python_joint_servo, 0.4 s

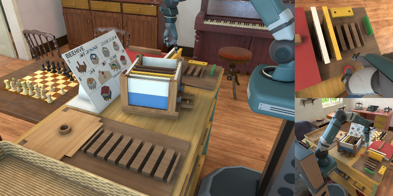R joints 16 32 88 60 131, 614 -142 204, 51 32 -80, -67 -43 -60, 0, tips 25 77 97, 26 140 102, 5 40 64. Torso joints 634. Base. Camera 192 964 611, 35 -77 -53, -91 -42 0
arm.servo_j([0.278, 0.561, 1.537, 1.041, 2.294])
arm.gripper.move(0.000)
arm.move_thumb(0.025, 0.077, 0.097)
arm.move_index(0.026, 0.140, 0.102)
arm.move_middle(0.005, 0.040, 0.064)
torso.move(0.634)
base.move(0.000, 0.000, 0.000)

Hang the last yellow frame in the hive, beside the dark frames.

arm.servo_j([0.376, 0.672, 1.391, 1.078, 2.495])
arm.move_index(0.026, 0.139, 0.102)
arm.move_middle(0.005, 0.040, 0.063)
